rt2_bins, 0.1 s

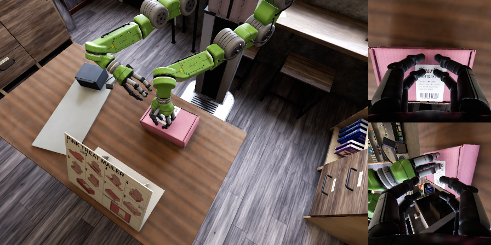R 546 -137 183, 5 86 -50, -3 -50 -86, 40, tips 19 -28 147, 18 28 147, -18 28 146, -18 -28 146. L 594 -26 96, 20 0 -98, 1 -100 0, 18, tips 18 17 147, 18 -17 147, -18 -16 146, -18 16 146. Base. Camera 913 230 880, -42 -19 -89, -47 88 3

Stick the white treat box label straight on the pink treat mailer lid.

0 128 128 128 128 128 128 174 128 128 128 128 128 128 128 128 128 128 128 128 130 129 128 128 128 128 219 128 128 128 128 128 128 128 128 128 128 128 128 128 128 128
